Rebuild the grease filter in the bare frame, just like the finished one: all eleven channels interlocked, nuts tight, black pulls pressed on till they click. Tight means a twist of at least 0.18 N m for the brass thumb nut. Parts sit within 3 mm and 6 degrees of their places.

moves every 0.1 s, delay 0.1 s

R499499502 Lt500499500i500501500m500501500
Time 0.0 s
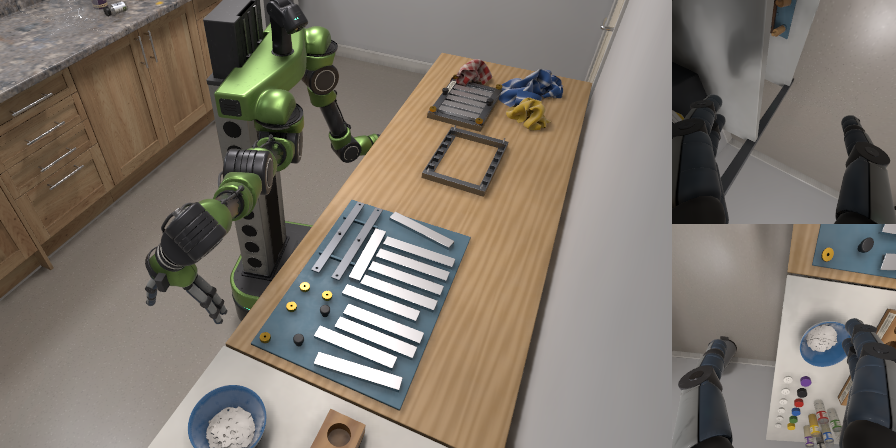C543 R420694404500600500597500477126t500425646i512574647m488574647e445669481 L589851744540588526410533527126t500575645i512426647m488426647e505798687

L497500501500502501500t500491500i500509500m500509500
L492499502500505502500t500488500i500512500m500512500
L482498503501512504500t500489500i500511500m500511500
L471497504502519506500t500489500i500511500m500511500
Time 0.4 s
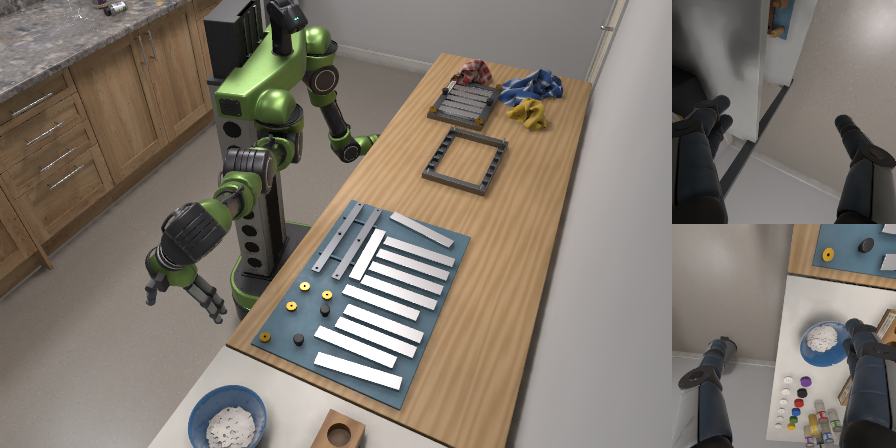C543 R420694405500600500597500478126t500425646i512574647m488574647e445669481 L588851744540588525410532530112t500565646i512436647m488436647e505798687

R499499501 L459496505502527509500t500489500i500511500m500511500
L449495507503534512500t500489500i500511500m500511500
L443494508503538513500t500489500i500511500m500511500
L440493508504541514500t500489500i500511500m500511500
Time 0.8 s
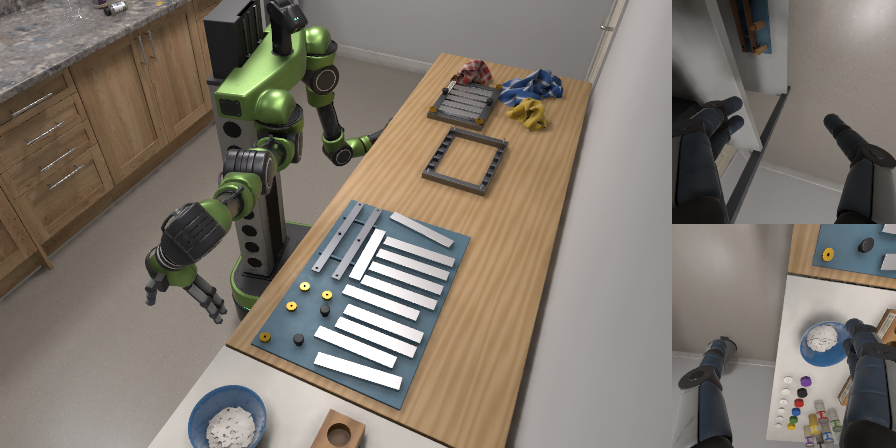C543 R420694404500600500597500477126t500425646i512574647m488574647e445670481 L576850746537591516420523555087t500553646i512449647m488449647e497801684

L442490506504541515500t500489500i500511500m500511500
Re500497501 L445484504504542515500t500489500i500511500m500511500
L453473499504542515500t500489500i500512500m500512500
L462462494504542515500i500507500m500507500
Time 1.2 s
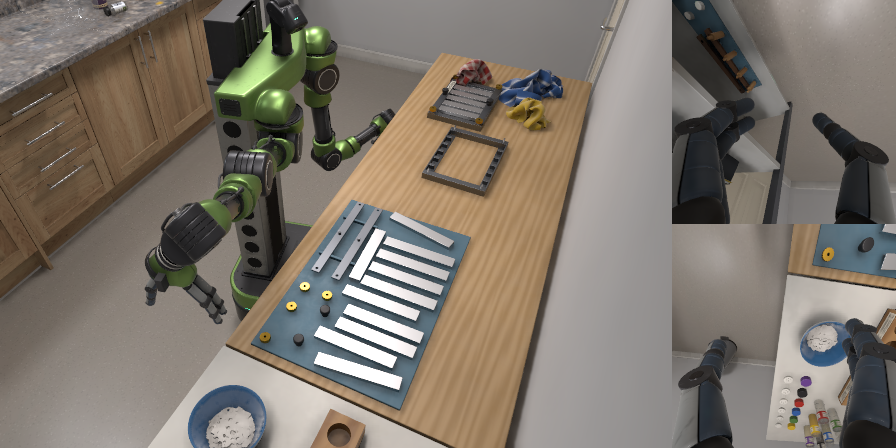C543 R420694404500600500597500477126t500425646i512574647m488574647e445670480 L558846747528596505449511586061t500540646i512461647m488461647e485802678

L471451488504541515500t500491498i500507499m500507499
L476443485504541515500t500496500i500504500m500504500
L481441484503540514500t500492498i500507499m500507499
L484444484503537513500t500482495i500514497m500514497
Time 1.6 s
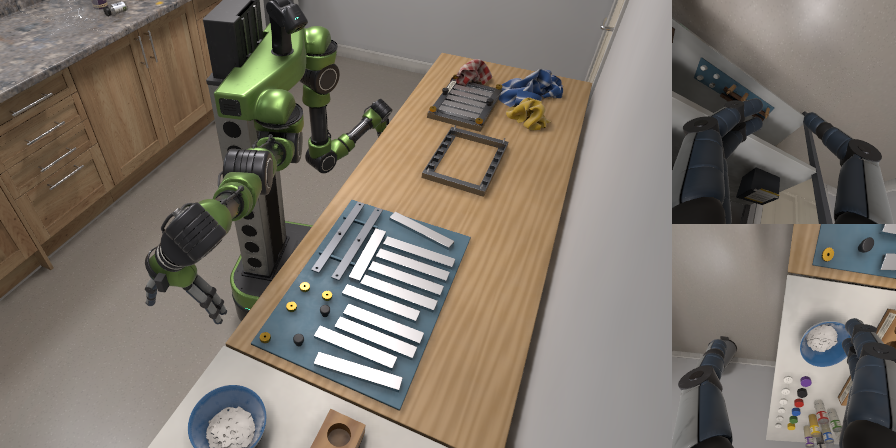C543 R420694404500600500597500478126t500425646i512574647m488574647e445669481 L548831743513599500490501599044t500531645i512469647m488469647e480803674

L487454487502530511500t500495499i500504499m500504499
L490466490501522508500t500505502i500497501m500497501
L493479494500514505500
hold
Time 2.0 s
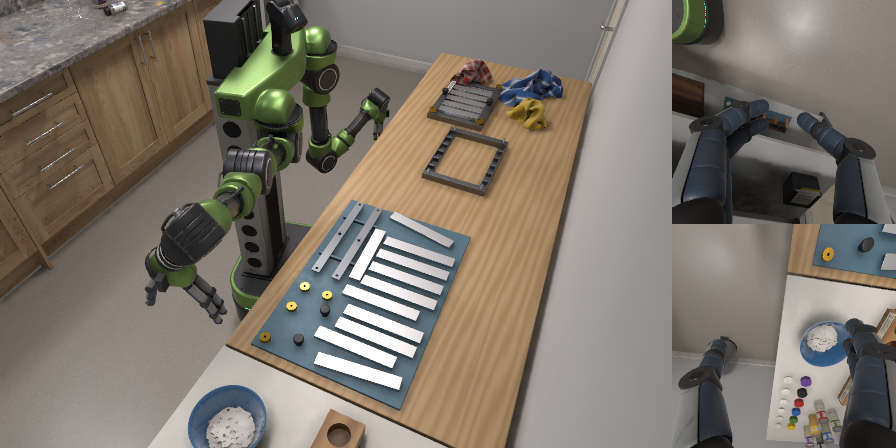C543 R420694404500600500597500478126t500425646i512574647m488574647e445669481 L544817739502600500522500598035t500526645i512474646m488474646e480803675

hold
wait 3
L500500501
hold
L500500502
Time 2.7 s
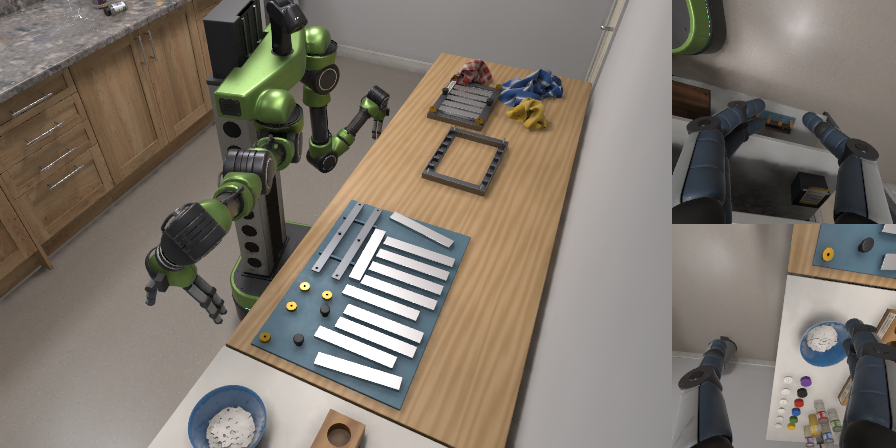C543 R420694404500600500597500477126t500425646i512574647m488574647e445669481 L544816738500600500526500597041t500530646i512471647m488471647e481803675

hold
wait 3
R500498502 L500499501
R500496502e500497500 L500497501
R500492502e500494500 L500493501e500494500
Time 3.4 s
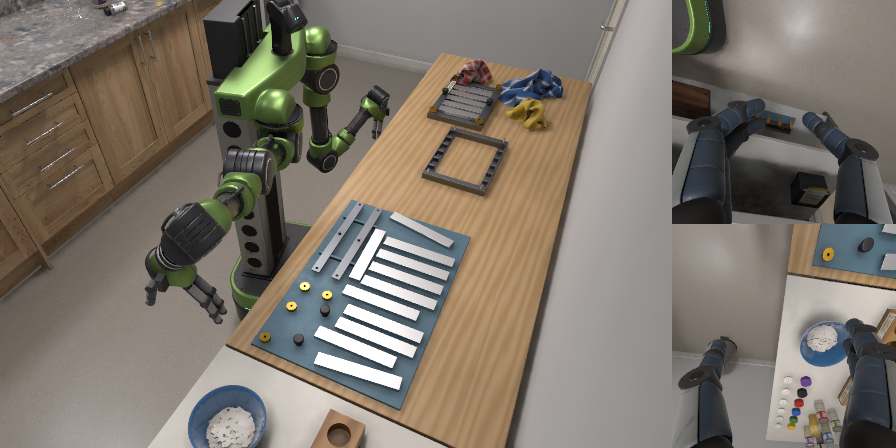C543 R420694404500600500597500477126t500425646i512574647m488574647e445669481 L544816739500600500526500597041t500530646i512471647m488471647e481803675

R499487502e500489500 L500489501e499489499
R499483501e500484500 L499484501e499484499
R499479501e500480500 L499480501e499479499
R499475501e500476500 L499476500e499475499
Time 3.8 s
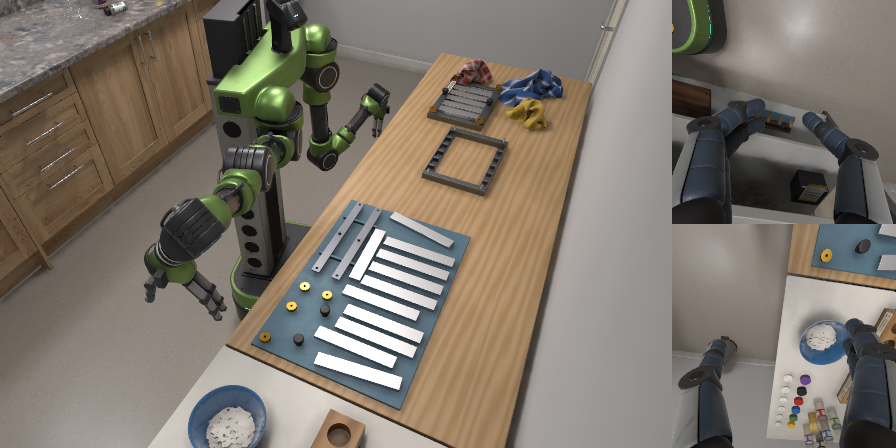C543 R420691405500600500597500477126t500425646i512574647m488574647e445666481 L544813739500600500526500597041t500530646i512471647m488471647e481800675

R499471502e500475499 L500472500e500472500
R499466502e500476498 L500468500e501471501
R499462502e500475498 L500464501e502470502
R499463501e500473498 L499464501e502469501
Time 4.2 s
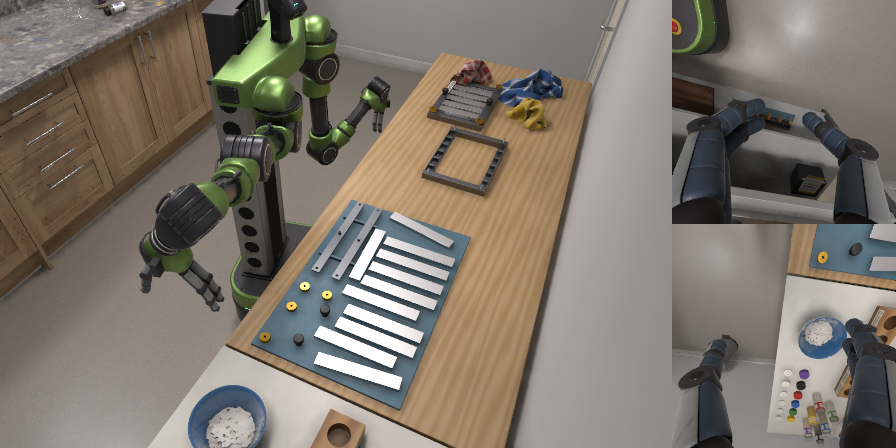C543 R420683404500600500597500477126t500425646i512574647m488574647e445659481 L544804739500600500526500597041t500530646i512471647m488471647e481792675

R499465501e500470499 L499466501e501469501
R499467501e500469500 L499468501e500469500
R499466501e500468500 L500467501e500469500
R499467501e500468500 L500468501e500469500
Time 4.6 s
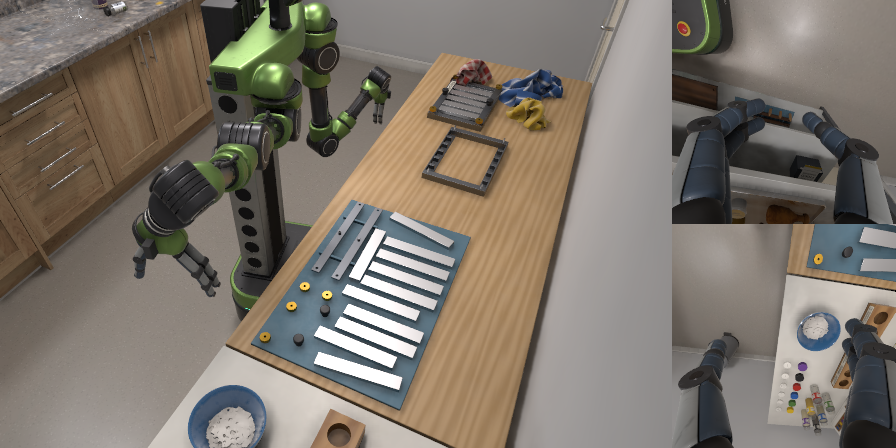C543 R420672405500600499597500478126t500425646i512574647m488574647e445650480 L544793739500600500526500597041t500530646i512471647m488471647e482782676

R499467501e500468500 L500468501e500469500
R499467501e500469500 L499469501e499469499
R499467501e500469500 L499469501e499469499
R499467501e500469500 L499469501e499469499
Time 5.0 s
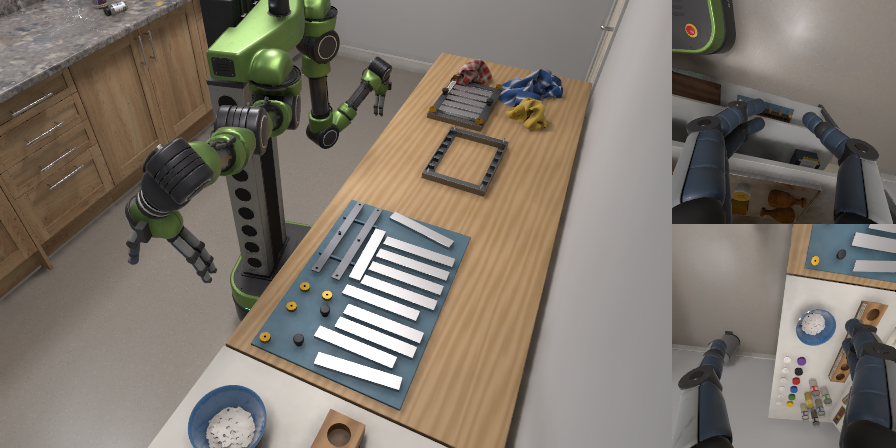C543 R420662405500600499597500478126t500425646i512574647m488574647e445640480 L544783739500600500526500597041t500530646i512471647m488471647e482772676

R499467501e500468500 L499468501e500469500
R499466501e500468500 L500467501e500469500
R500466501e500468500 L500467501e500469500
R500465501e500468500 L500467501e500469500
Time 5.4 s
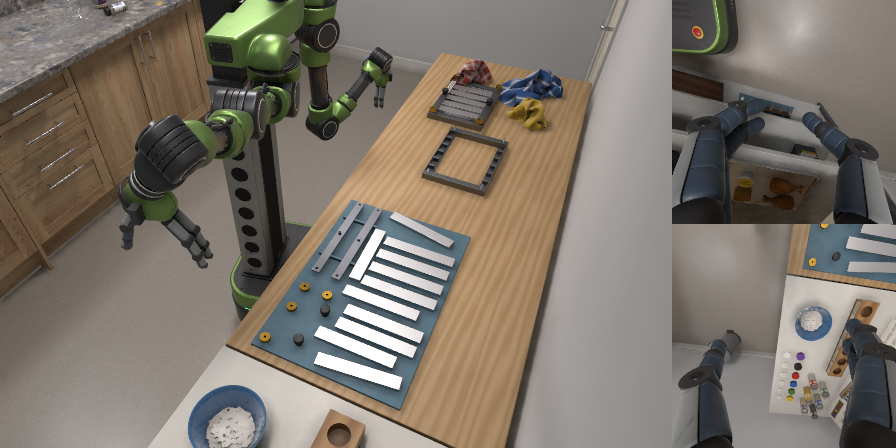C543 R420652404500600499597500478126t500425646i512574647m488574647e445630480 L544773739500600500526500597041t500530646i512471647m488471647e482762676

R499467501e500468500 L499469501e499469499
R499467501e500468500 L499468501e499469499
R499467501e500468500 L499468501e499469499
R499466501e500468500 L499467501e500469500
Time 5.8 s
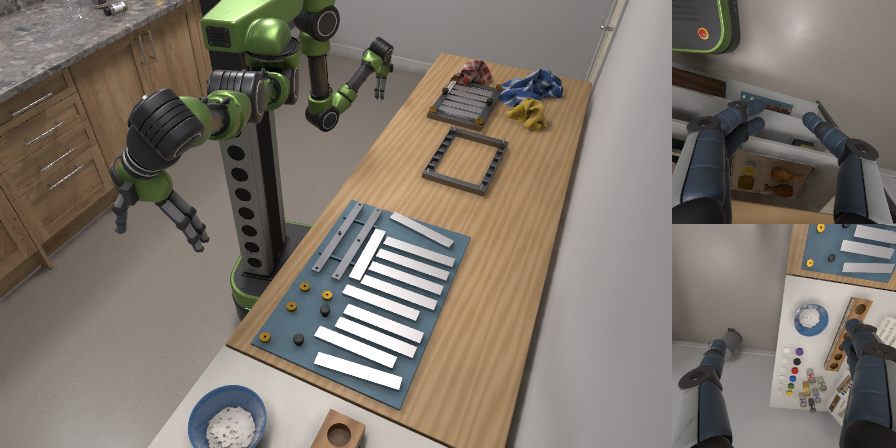C543 R420642404500600499597500478126t500425646i512574647m488574647e445620480 L544763739500600500526500597041t500530646i512471647m488471647e482752676

R499466502e500468500 L500468501e500469500
R499466502e500468500 L500468501e500469500
R499467502e500468500 L500468501e500469500
R499467501e500468500 L499468501e499469499
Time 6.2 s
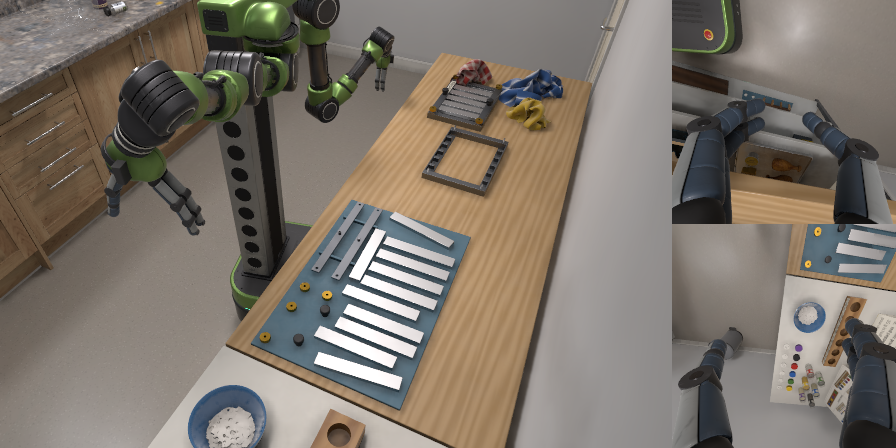C543 R420632404500600499597500478126t500425646i512574647m488574647e445610480 L544753739500600500526500597041t500530646i512471647m488471647e482742676

R499466501e500468500 L499468501e500469500
R499467501e500469500 L499469501e499469499
R499467501e500469500 L499468501e500469500
R499467501e500469500 L499468501e500469500
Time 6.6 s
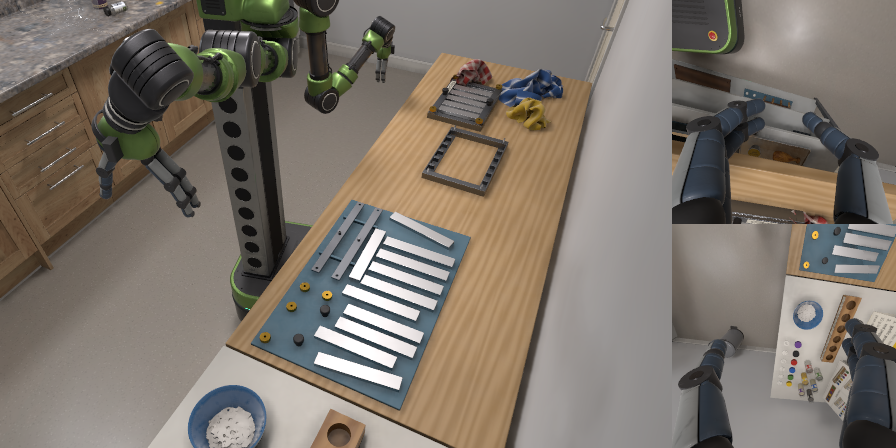C543 R420622404500600499597500478126t500425646i512574647m488574647e445600480 L544743739500600500526500597041t500530646i512471647m488471647e482732676

R499467501e500468500 L499468501e499469500
R499467502e500468500 L500468501e500469500
R499466502e500468500 L500468501e500469500
R499466502e500468500 L500468501e500469500
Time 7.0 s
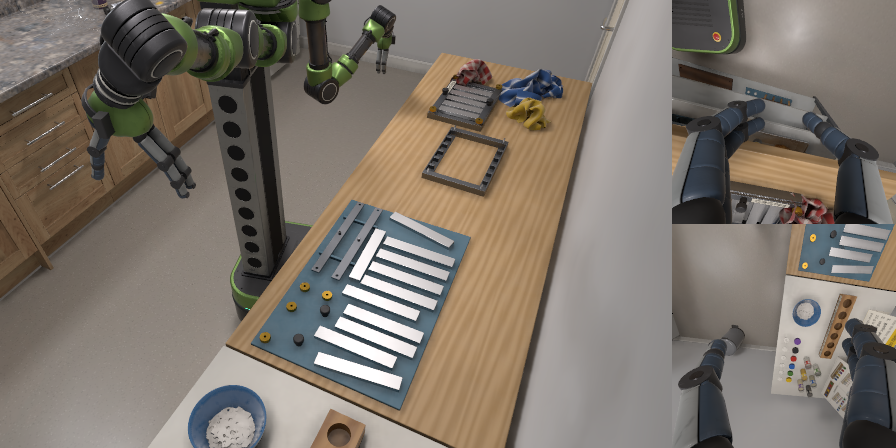C543 R420612404500600499597500478126t500425646i512574647m488574647e445590480 L544733739500600500526500597041t500530646i512471647m488471647e482722676

R499467502e500468500 L499468501e499469500
R499469501e500468500 L499470501e499469499
R499472501e500466501 L499473501e497469498
R499476501e500466502 L499477501e497472498
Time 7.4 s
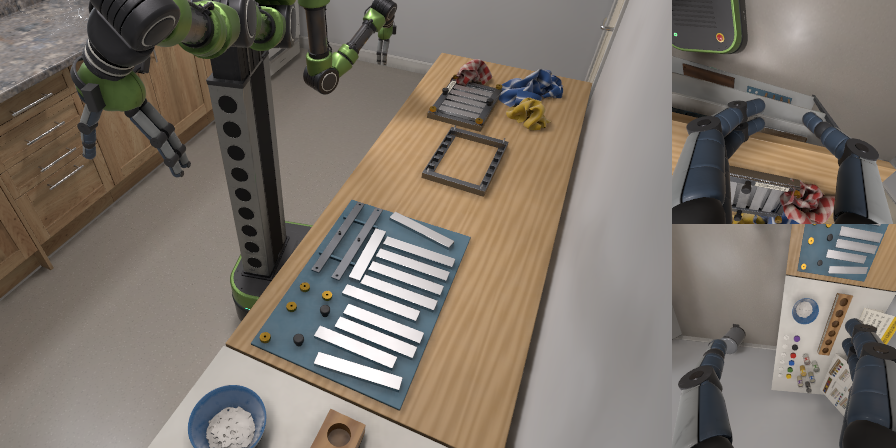C543 R420602404500600499597500478126t500425646i512574647m488574647e445580480 L544723739500600500526500597041t500530646i512471647m488471647e482712676

R499480502e500473502 L499481501e498478498
R499484502e500481501 L500486501e499484499
R499489502e500489501 L500490502
Re500495501
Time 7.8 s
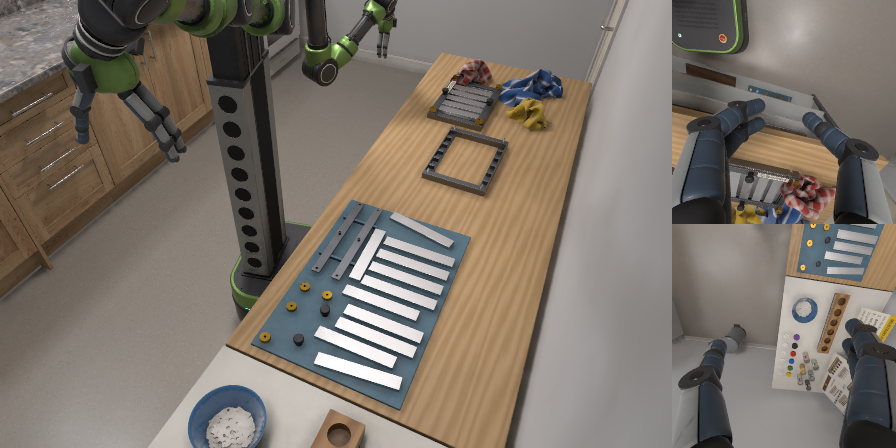C543 R420596404500600500597500477126t500425646i512574647m488574647e445571481 L544717739500600500526500597041t500530646i512471647m488471647e481704675

hold
hold
R499498503 L499499501
hold
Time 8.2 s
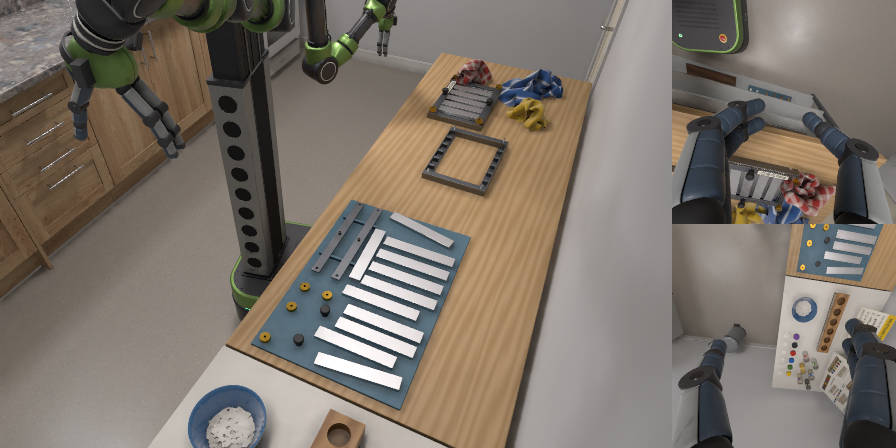C543 R420595404500600500597500478126t500425646i512574647m488574647e445569481 L544716739500600500526500597041t500530646i512471647m488471647e481703675

hold
hold
R500499502
R504503497498501499500
R514511488495502498500
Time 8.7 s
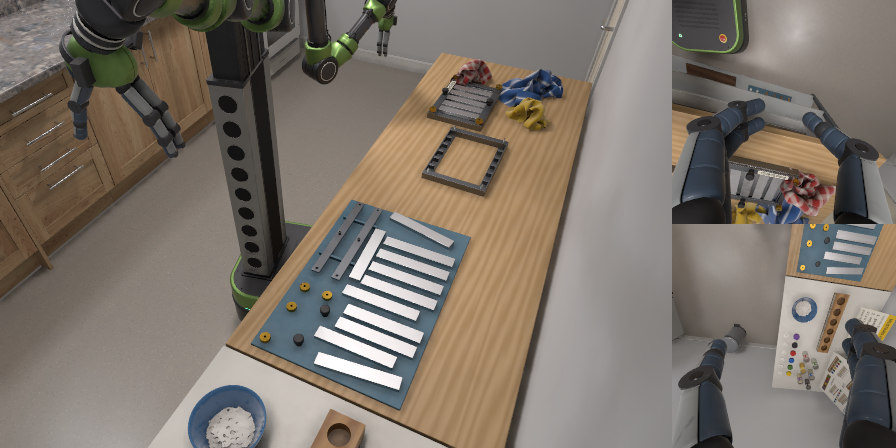C543 R420594404500600500597500477126t500425646i512574647m488574647e445569481 L544716739500600500526500597041t500530646i512471647m488471647e481703675

R529522475490503497500
R547535461485505495500
R565546450480508492500
R582555445477511489500
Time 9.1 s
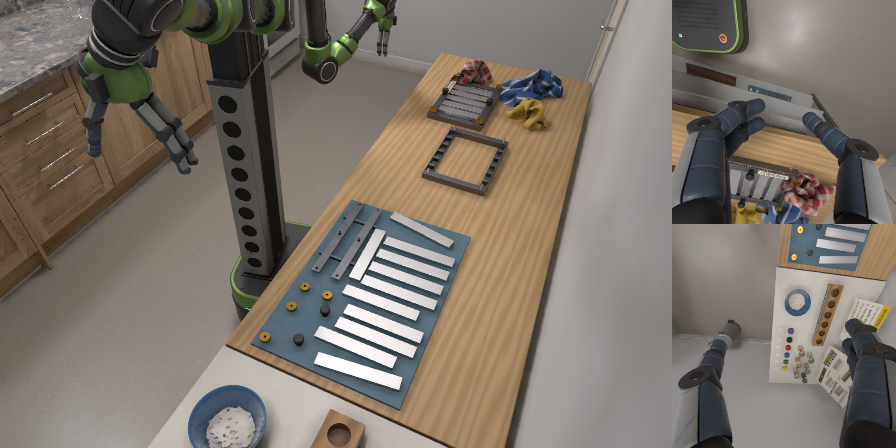C543 R427600398502600492597496475126t500425646i512574647m488574647e448575478 L544716739500600500526500597041t500530646i512471647m488471647e481703675

R596561445475513486500
R605564450475515483500
R609564459476516481500
R607561470479517479500
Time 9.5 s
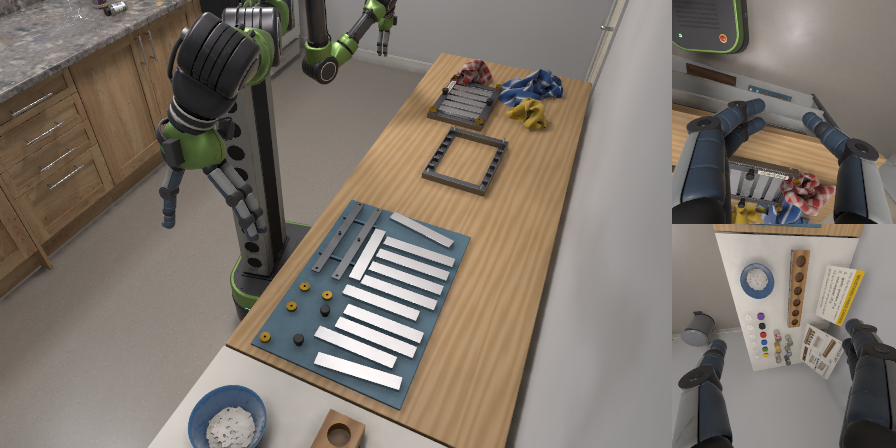C543 R455618380512594467591477466126t500425646i512574647m488574647e459591474 L544716739500600500526500597041t500530646i512471647m488471647e481703675

R600556482482517479500
R588549492486516480500
R572541499489514483500
R553530503493510486500
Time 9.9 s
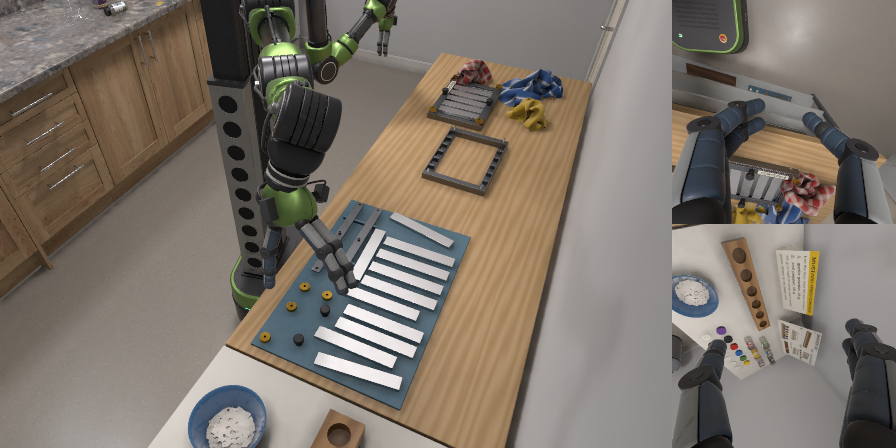C543 R487636371522581445577451458126t500425646i512574647m488574647e472612474 L544716739500600500526500597041t500530646i512471647m488471647e481703675

R534519504496506491500
R517509504498503495500
hold
hold
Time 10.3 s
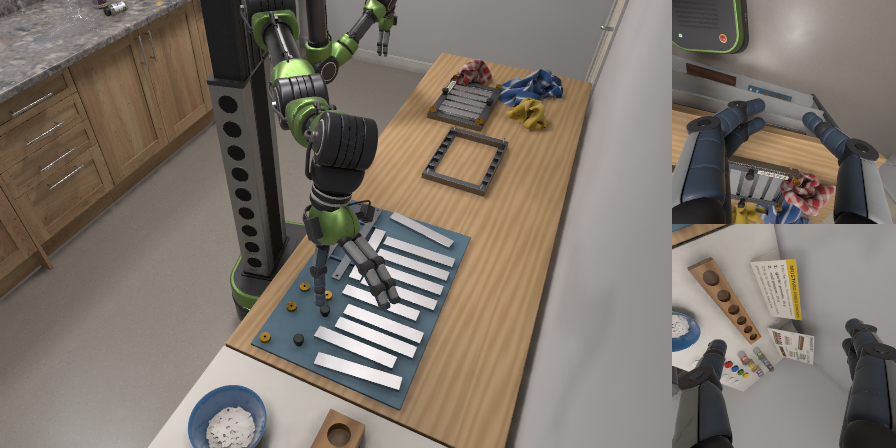C543 R501644371526574438566440455126t500425646i512574647m488574647e478622476 L544716739500600500526500597041t500530646i512471647m488471647e481703675

hold
hold
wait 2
R498497503
hold
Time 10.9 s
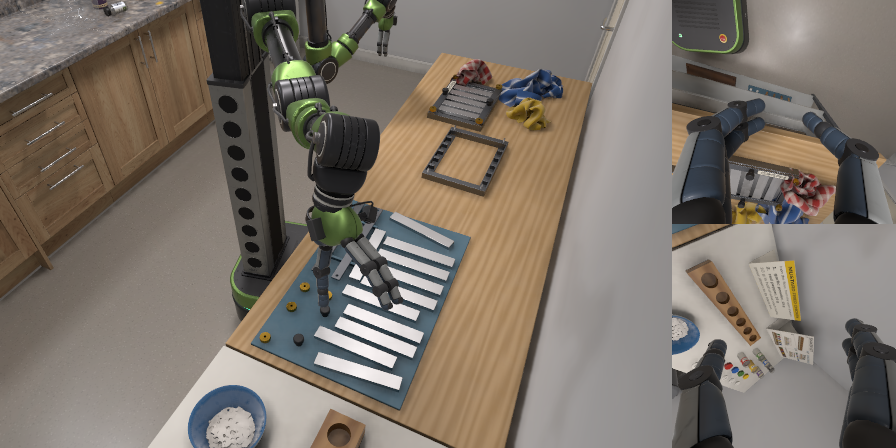C543 R502644371526574438566440455126t500425646i512574647m488574647e478623476 L544716739500600500526500597041t500530646i512471647m488471647e481703675

hold
hold
hold
R504502503500501498500t500504500i500496500m500496500
R511506505499503497500t500512500i500488500m500488500
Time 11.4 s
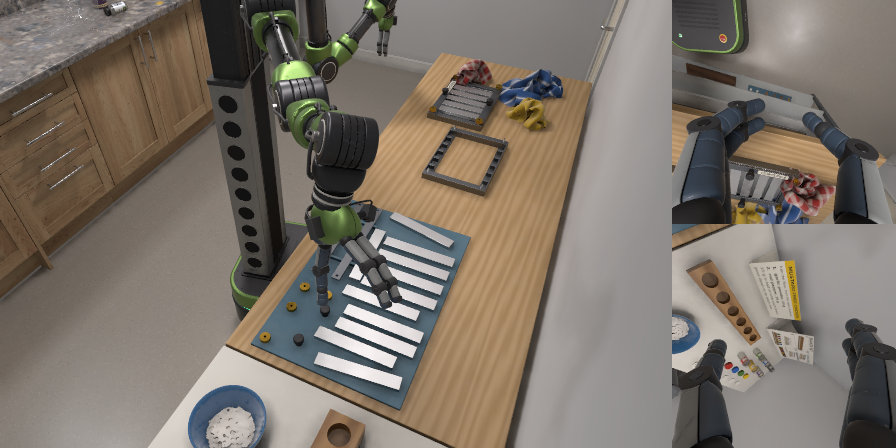C543 R502644371526574438566440455126t500425646i512574647m488574647e478623476 L544716739500600500526500597041t500530646i512471647m488471647e481703675

R524515509499506494500
R536523513499509491500t500511499i500489499m500489499
R548531518499512487500t500511499i500489499m500489499
R556538523500514485500t500511500i500489500m500489500
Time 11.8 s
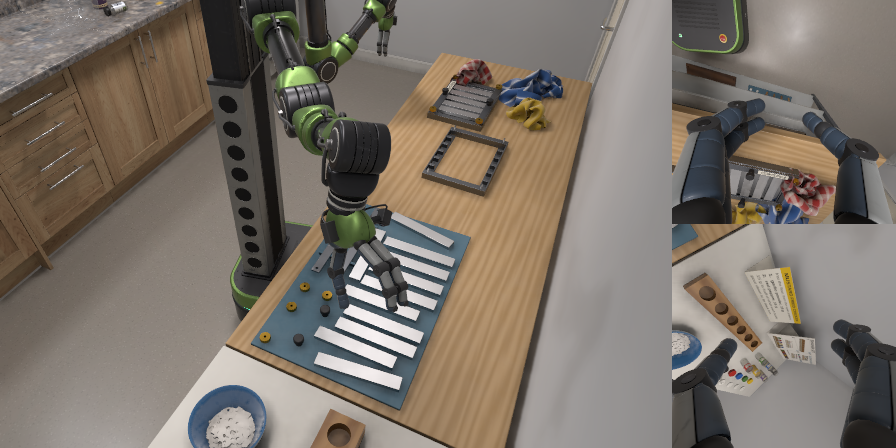C543 R509649374527572436559435452103t500439646i512559647m488559647e480627478 L544716739500600500526500597041t500530646i512471647m488471647e481703675

R559542528501516483500t500512500i500488500m500488500
R559544533503517483500t500513500i500487500m500487500
R556544538504517483500t500512500i500488500m500488500
R554544542506517484500t500512500i500488500m500488500
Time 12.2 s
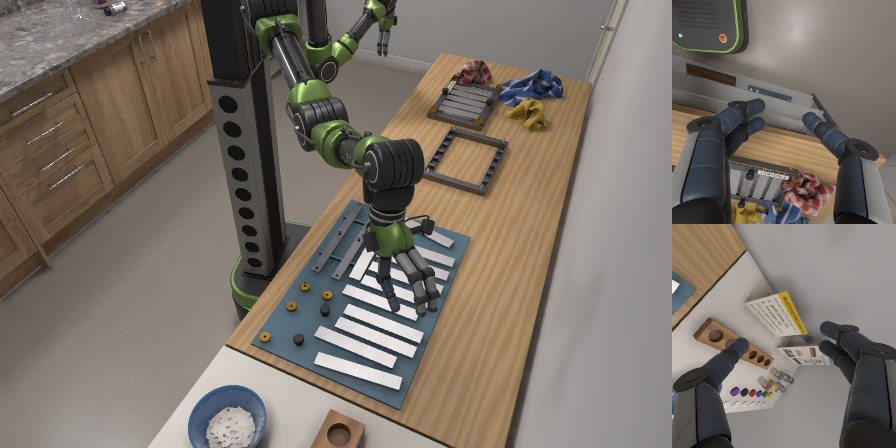C543 R528662381527568432537427442074t500454645i512545646m488545646e487639483 L544716739500600500526500597041t500530646i512471647m488471647e481703675

R551544547507517485500t500512500i500488500m500488500
R548544550508517486500t500512500i500488500m500488500
R544545553509517487500t500504500i500497500m500497500
R541544556510517487500t500514497i500489498m500489498
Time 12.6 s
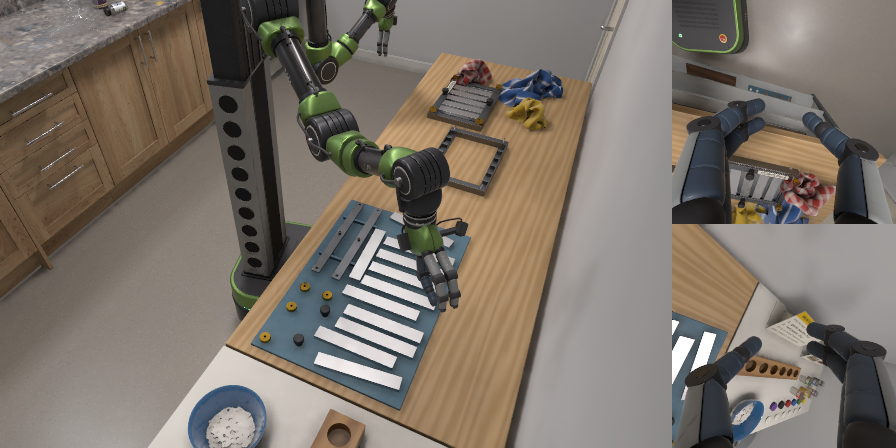C543 R544676395525569432514428432046t500468645i512531647m488531647e493652492 L544716739500600500526500597041t500530646i512471647m488471647e481703675

R537543559512516488500t500502500i500498500m500498500
R534542562513516489500t500513497i500490498m500490498
R530541564514516490500t500497501i500501501m500501501
R527540566514516492500t500497501
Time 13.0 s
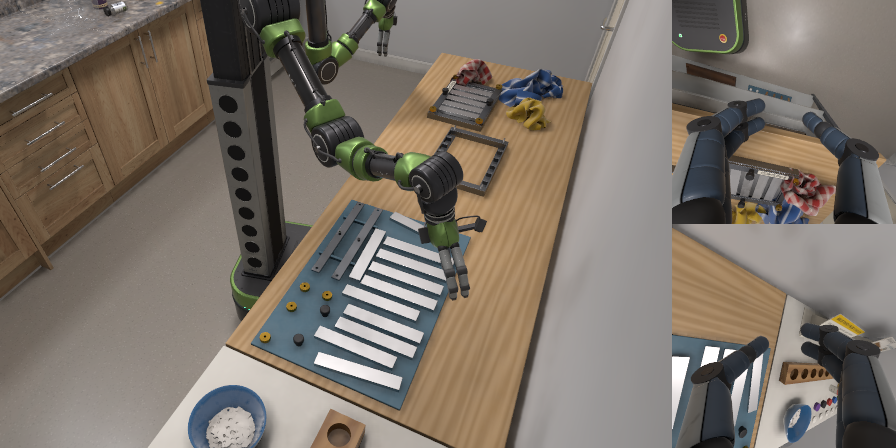C543 R556690413522574436492436423031t500477644i512525645m488525645e496664502 L544716739500600500526500597041t500530646i512471647m488471647e481703675

R523539568515515493500
R521538570516515494500
R517537571516514495500
R514535572517514495500
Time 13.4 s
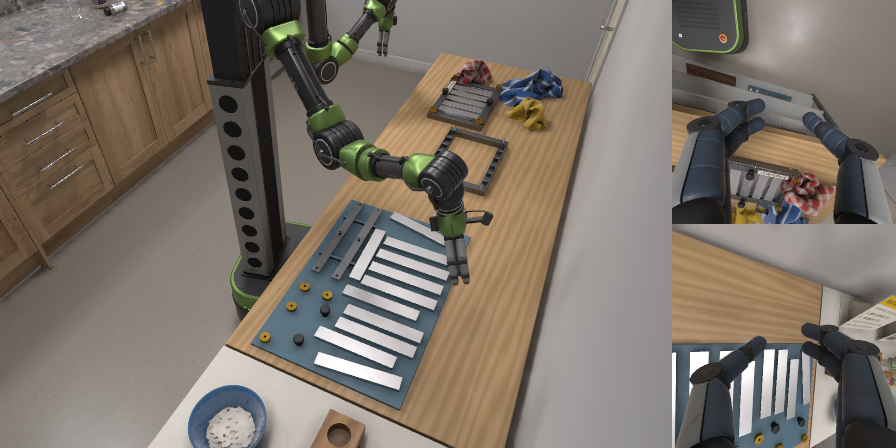C543 R563703434518582445475450417038t500472645i512527647m488527647e496673513 L544716739500600500526500597041t500530646i512471647m488471647e481703675

R511533573517514497500
R508532574518514498500
R505530575518513499500
R503528576518513500500
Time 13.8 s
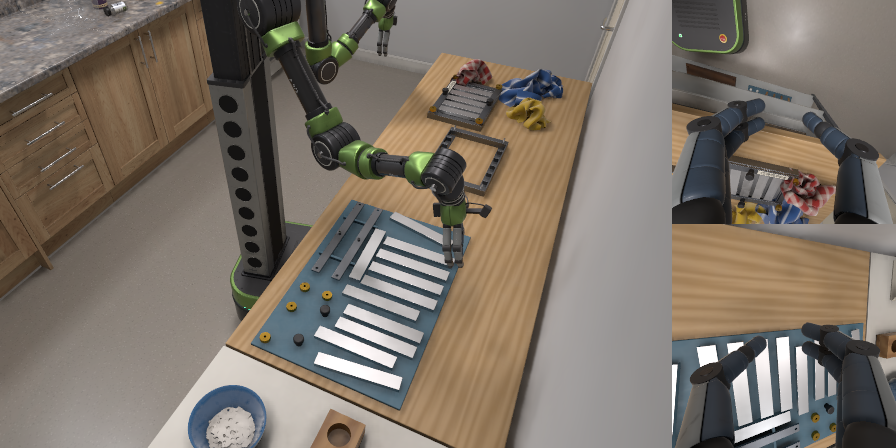C543 R567714457513590458460466415038t500472645i512527647m488527647e495682523 L544716739500600500526500597041t500530646i512471647m488471647e481703675

R500526577519512500500
R497524578519512501500
R494523578519511503500
R491522577519511504500
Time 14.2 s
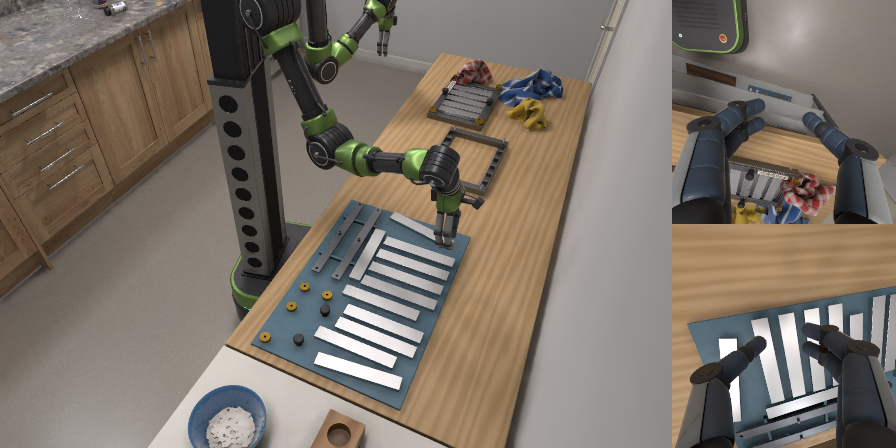C543 R567722481509596475449483416038t500472645i512527647m488527647e491689533 L544716739500600500526500597041t500530646i512471647m488471647e481703675

R490522572518510504500
R489523565517509504500
R491524551514507504500
R492524537510505503500
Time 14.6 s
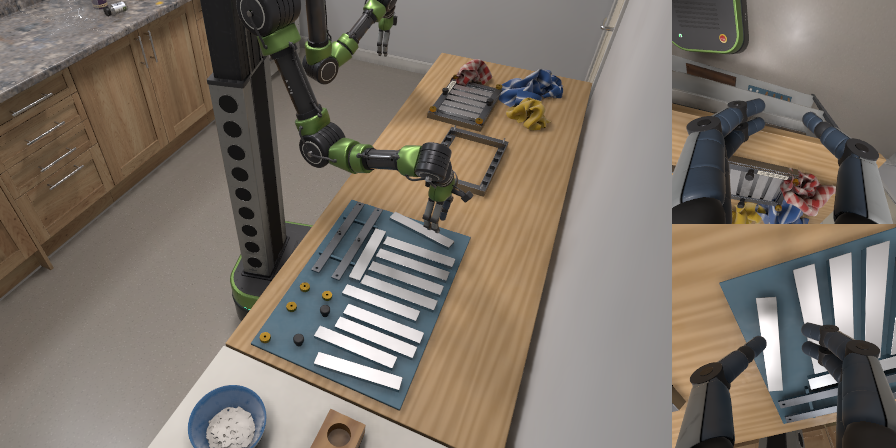C543 R564730505502600495440497420038t500472645i512527647m488527647e484695544 L544716739500600500526500597041t500530646i512471647m488471647e481703675

R495520522
R497515510
R498509504
R499504501501500500500
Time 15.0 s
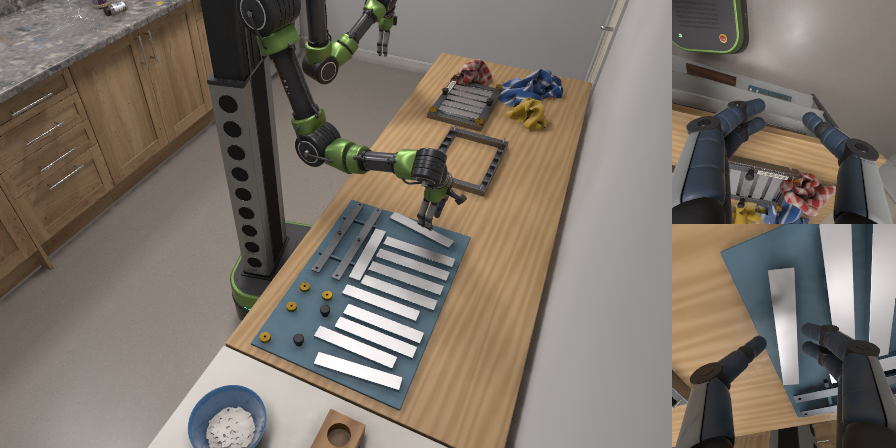C543 R563735511500600499438499422038t500472645i512527647m488527647e482696546 L544716739500600500526500597041t500530646i512471647m488471647e481703675

hold
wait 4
R499500499
hold
hold
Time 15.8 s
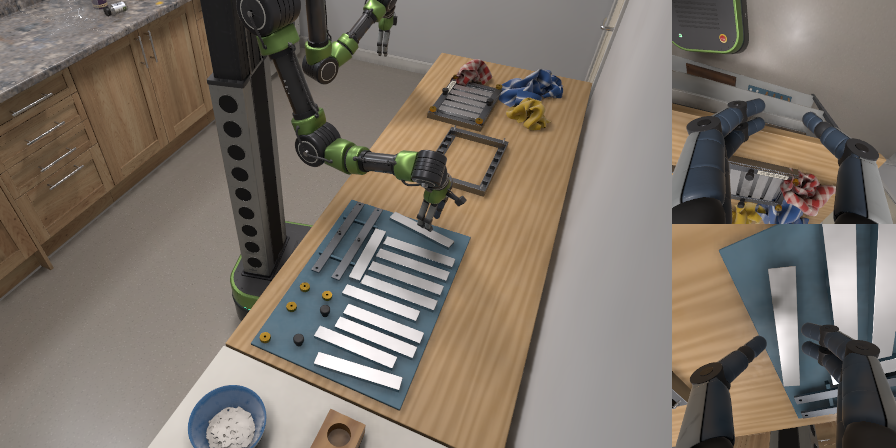C543 R563736511500600500438500422038t500472645i512527647m488527647e482696546 L544716739500600500526500597041t500530646i512471647m488471647e481703675

R499500499
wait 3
R498502500
R497506500
R496513501
